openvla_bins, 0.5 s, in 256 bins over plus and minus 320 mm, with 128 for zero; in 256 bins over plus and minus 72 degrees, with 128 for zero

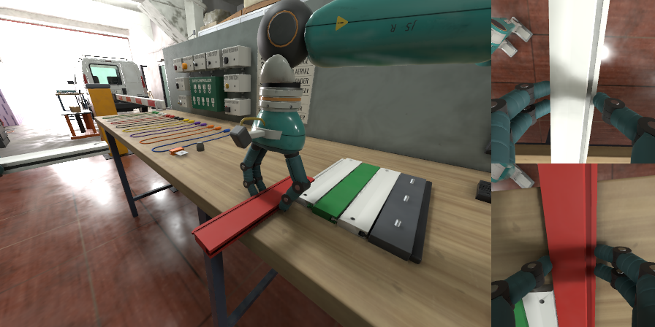R 45 56 313, -2 92 39, -68 -30 67, 42, tips 0 -30 145, 12 30 146, -12 30 145. L -340 -3 226, 1 91 41, -69 -29 66, 42, tips 0 30 145, 12 -29 146, -12 -30 146. Base. Head 0 24. Camera 1055, 0 -91 -41

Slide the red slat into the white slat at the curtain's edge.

131 126 130 128 128 128 58 128 117 131 128 136 130 128 137 131 128 128 128 128 128 128 56 128 128 128 128 128 128 128 128 128 128 128 128 128 128
